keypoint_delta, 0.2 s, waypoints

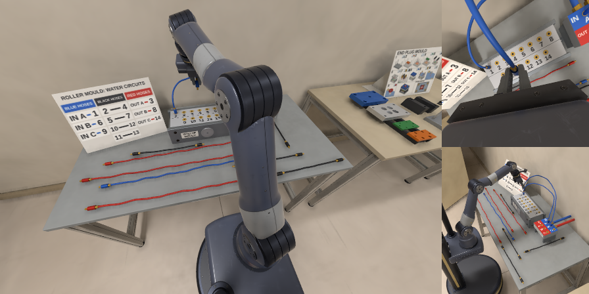R -104 312 625, 1 91 42, 100 0 -1, 15. Base. Head -11 50. Camera 1425, 0 77 64, 100 0 0

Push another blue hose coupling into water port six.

R517523539504485526473485530
